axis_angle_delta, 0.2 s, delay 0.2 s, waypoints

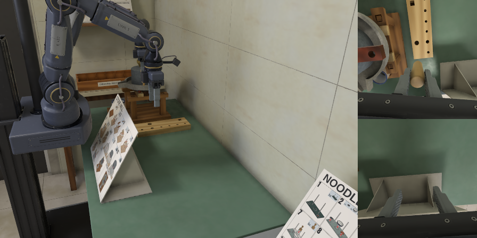R 402 -327 321, 0 0 -100, 0 -100 0, 60. L 459 81 320, 1 0 -100, -20 -98 0, 25. Base. Camera 118 -1372 726, 32 86 -41, 94 -34 1

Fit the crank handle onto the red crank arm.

right position: 0.0 0.0 0.0
left position: 1.8 3.1 4.1; rotation: 0.01 0.01 1.00 5.0; gripper: 2.0
base: 0.0 0.0 0.0
